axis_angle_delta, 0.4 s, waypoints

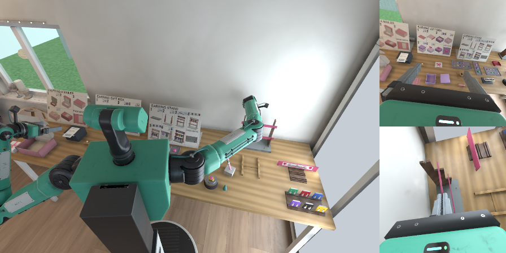R 631 -781 207, -15 -54 -83, -96 26 0, 3. L 337 453 488, 80 -29 -53, -34 -94 0, 110. Base. Camera -413 -236 1096, 76 -2 -65, -3 -100 -2

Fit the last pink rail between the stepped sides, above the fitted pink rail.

right position: 0.0 0.0 -1.4; rotation: -0.67 0.21 -0.71 0.6; gripper: 0.0
left position: 0.0 0.0 0.0; rotation: -0.99 -0.14 0.00 0.1
base: 0.0 0.1 0.0
